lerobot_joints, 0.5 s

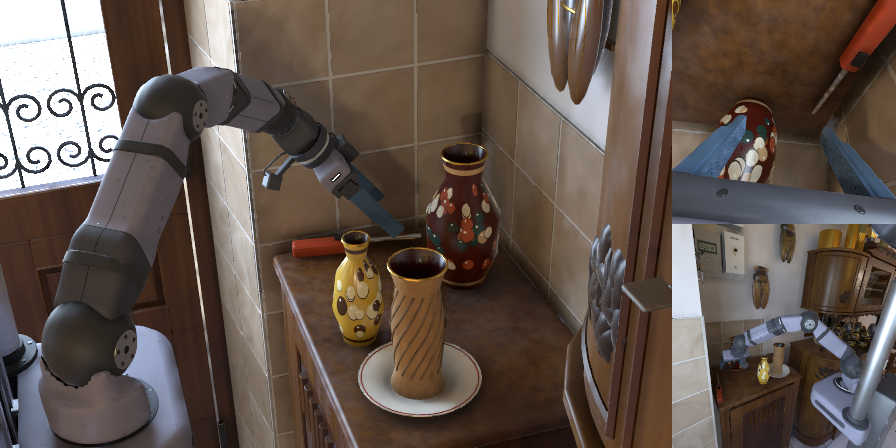R joints -52 44 76 -46 43 83, 546 407 118, 63 1 -78, 1 100 2, 99. Torso joints 929. Camera 112 -996 970, 21 83 -51, 96 -27 -5
{"j1.pos": -52.2, "j2.pos": 44.3, "j3.pos": 75.9, "j4.pos": -46.0, "j5.pos": 43.0, "j6.pos": 83.4, "grip.pos": 77, "t1.pos": 928.5}

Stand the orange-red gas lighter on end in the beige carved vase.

{"j1.pos": -53.5, "j2.pos": 53.6, "j3.pos": 66.3, "j4.pos": -46.9, "j5.pos": 41.9, "j6.pos": 84.3, "grip.pos": 77, "t1.pos": 928.5}
